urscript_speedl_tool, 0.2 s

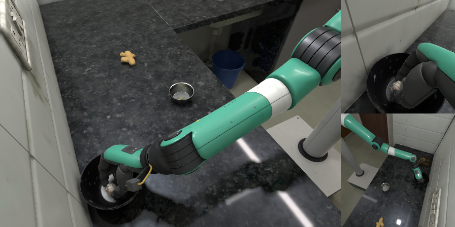R -170 584 231, -37 88 -30, -68 -3 73, 11, tips 22 35 153, 24 78 155, 8 54 88. Camera 615, -2 77 63, 100 2 0

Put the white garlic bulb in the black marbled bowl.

speedl(in_tool([0.002, -0.001, 0.003, 0.00, 0.00, 0.00]), a=5)
rq_move(255)
set_thumb([0.000, 0.000, 0.000])
set_index([0.000, 0.000, 0.000])
set_middle([0.000, 0.000, 0.000])
